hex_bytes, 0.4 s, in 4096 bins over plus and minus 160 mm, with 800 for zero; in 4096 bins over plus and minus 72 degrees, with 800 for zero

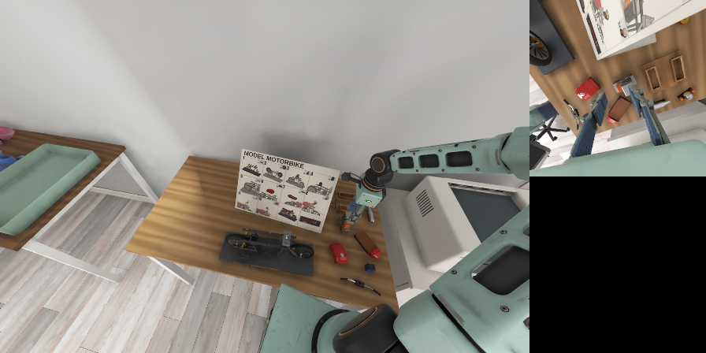R 345 652 371, -1 100 -1, 34 1 94, 50. Base. Camera 804, 0 76 65, 100 0 0

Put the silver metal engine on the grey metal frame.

79B92B87D7FE7FB6F8A38800800800
